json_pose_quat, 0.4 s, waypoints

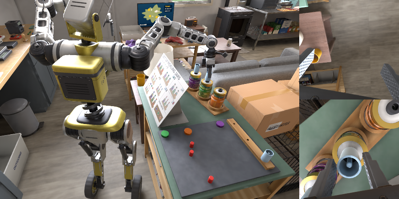R 350 -616 972, -1 -16 -99, -100 5 0, 44. L 478 86 1156, 0 0 -100, 0 100 0, 110. Base. Camera -659 -343 1530, 78 8 -62, 11 -99 1
{"right": {"position": [0.350, -0.616, 0.972], "rotation": [0.058, 0.687, -0.722, 0.054], "gripper": 0.044}, "left": {"position": [0.478, 0.086, 1.156], "rotation": [0.001, 0.000, 1.000, 0.000], "gripper": 0.110}, "base": [0.000, 0.000, 0.000]}

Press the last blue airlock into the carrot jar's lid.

{"right": {"position": [0.349, -0.616, 0.978], "rotation": [0.058, 0.687, -0.723, 0.053]}}
